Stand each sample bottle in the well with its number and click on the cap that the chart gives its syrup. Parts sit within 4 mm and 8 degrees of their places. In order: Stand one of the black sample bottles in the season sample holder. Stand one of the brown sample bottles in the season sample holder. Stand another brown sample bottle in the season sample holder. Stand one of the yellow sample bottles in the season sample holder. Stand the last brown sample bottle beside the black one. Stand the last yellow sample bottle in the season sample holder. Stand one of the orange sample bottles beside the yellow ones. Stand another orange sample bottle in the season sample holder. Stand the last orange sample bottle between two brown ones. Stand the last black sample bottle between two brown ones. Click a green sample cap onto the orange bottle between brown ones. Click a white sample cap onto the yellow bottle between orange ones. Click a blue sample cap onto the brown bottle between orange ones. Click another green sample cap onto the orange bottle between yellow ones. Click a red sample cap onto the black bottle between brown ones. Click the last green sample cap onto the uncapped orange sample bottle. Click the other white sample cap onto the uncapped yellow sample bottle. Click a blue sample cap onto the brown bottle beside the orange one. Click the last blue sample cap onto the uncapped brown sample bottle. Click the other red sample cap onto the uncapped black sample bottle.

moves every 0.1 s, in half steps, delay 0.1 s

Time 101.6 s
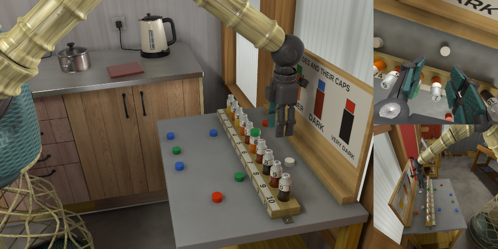C529 R563628464499600500515500401051e463506473

R526566490
R512562494
R502546500
R500530502
R498514502
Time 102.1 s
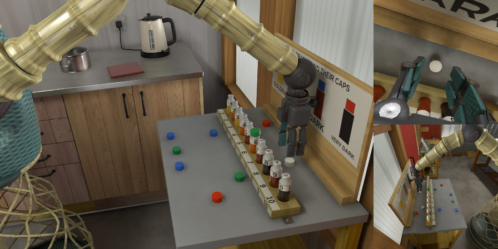C529 R570643462499600500515500401051e471518470

R498504500
hold
hold
hold
hold
R500512500
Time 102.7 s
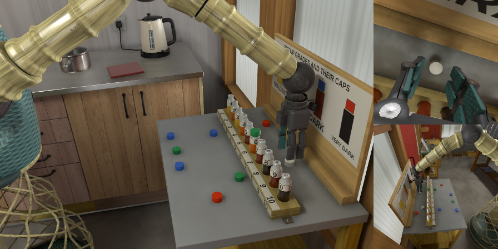C529 R570645462500600500515500401051e472519470

R500524500
R500532500
R500532502
R498528502
R498520502
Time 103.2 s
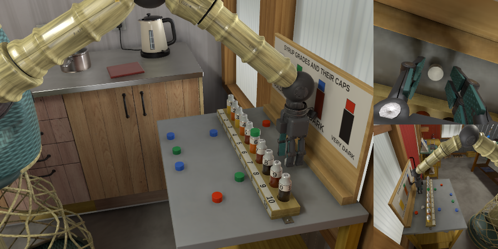C529 R570653462499600500515500401051e474524470

R498510500
hold
hold
R498500502500500500460
R498500502500500500460
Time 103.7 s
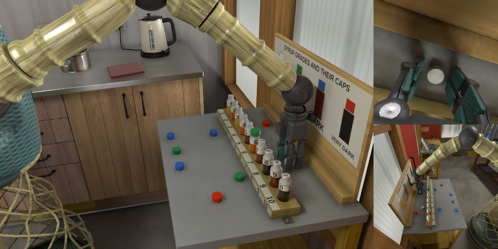C529 R570655462500600500515500401051e475525470

R500498500500500500460
R500498500500500500468
R498496500
R498480502
R498458506
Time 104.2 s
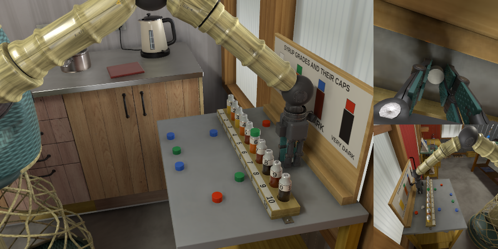C529 R570654462499600500515500401027e475525470

R492432514
R484414526e464446523
R473412542
R465422557
R457438571
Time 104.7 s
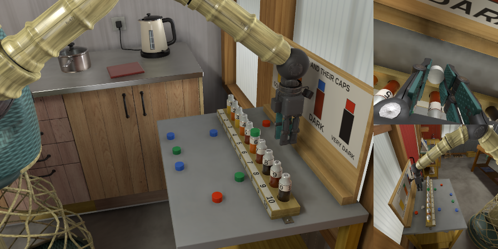C529 R566635469500600500515500401027e467513474

R451452581
R449466585
R447474587
R446480589
R446484591e453478561
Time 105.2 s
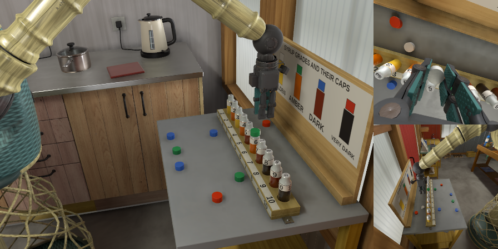C529 R552625491500600500515500401027e454501487

R448486589
R447490587
R455494571
R469498551
R484510528
